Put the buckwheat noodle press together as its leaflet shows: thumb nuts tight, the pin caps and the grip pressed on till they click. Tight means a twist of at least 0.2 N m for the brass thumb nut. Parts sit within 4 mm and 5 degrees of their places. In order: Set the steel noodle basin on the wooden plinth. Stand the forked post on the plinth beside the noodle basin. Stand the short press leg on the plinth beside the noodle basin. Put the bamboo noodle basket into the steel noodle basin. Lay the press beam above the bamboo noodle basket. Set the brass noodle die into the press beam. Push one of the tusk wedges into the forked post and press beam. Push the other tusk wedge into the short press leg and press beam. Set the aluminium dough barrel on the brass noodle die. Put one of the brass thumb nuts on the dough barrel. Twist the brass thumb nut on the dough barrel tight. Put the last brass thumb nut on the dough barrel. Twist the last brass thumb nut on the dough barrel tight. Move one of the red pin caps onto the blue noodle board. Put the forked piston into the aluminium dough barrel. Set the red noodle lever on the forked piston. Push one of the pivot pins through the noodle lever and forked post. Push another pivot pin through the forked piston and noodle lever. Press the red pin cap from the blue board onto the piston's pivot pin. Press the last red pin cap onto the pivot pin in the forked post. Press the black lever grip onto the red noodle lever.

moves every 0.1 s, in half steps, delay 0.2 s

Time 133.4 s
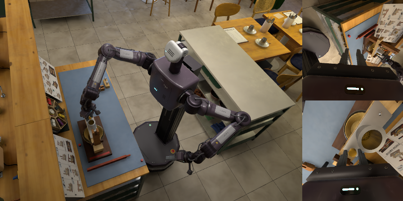C552 R437825447500600500469500405031e461726513 L572822383430569518428432486023e672754423

hold
hold
hold
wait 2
R499500506
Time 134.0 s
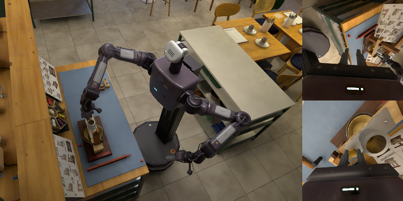C552 R437825448500600500476500403025e462726513 L572822383430569518428432486023e672754423

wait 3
R499500506500546500500
R499500506500592500500
R499500506500606500500
R499500506500608500500
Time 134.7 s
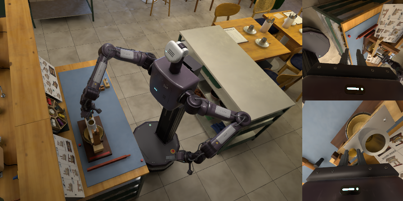C552 R437825448500600500453500412025e460728514 L572822383430569518428432486023e672754423

R501500506500610502500
R499500506500610502500
R499500506500608500500
R499500506500608500500e500504498
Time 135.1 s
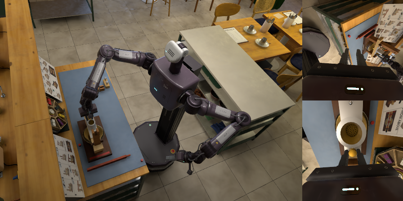C552 R437825448500600500403500474025e458734516 L572822383430569518428432486023e672754423

R499500506500608502500
R499500506500608502500e501498496
R499500506500608500500
R499500504500608500500e501500494
